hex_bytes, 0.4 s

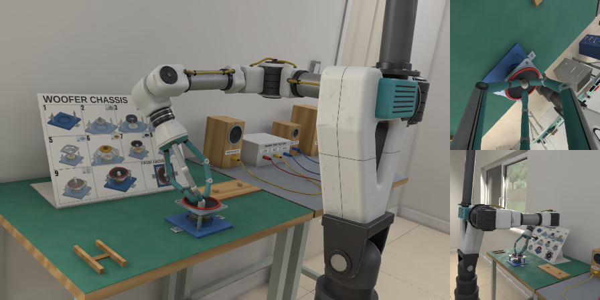R -19 363 991, 54 80 -27, 72 -60 -35, 23, tips 0 -17 199, 16 9 199, -16 9 200. Base. Camera 435, 3 23 97, 99 -12 0

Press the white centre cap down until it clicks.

7FB8577A7B21808801DDF800800800800800800800800800800800800
